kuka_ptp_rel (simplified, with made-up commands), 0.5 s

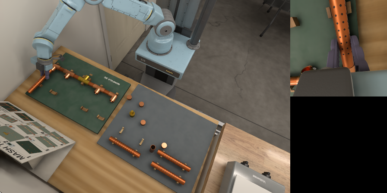R joints 52 54 17 80 -3 34 -57, 592 -415 42, 42 -1 -91, -1 -100 1, 20. Torso joints 536. Base. Camera 873 254 883, -45 -17 -88, -46 89 7

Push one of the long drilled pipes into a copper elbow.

PTP_REL {A1 1.09, A2 -0.41, A3 0.53, A4 1.92, A5 0.39, A6 -1.44, A7 -0.39}
GRIP(0.0)
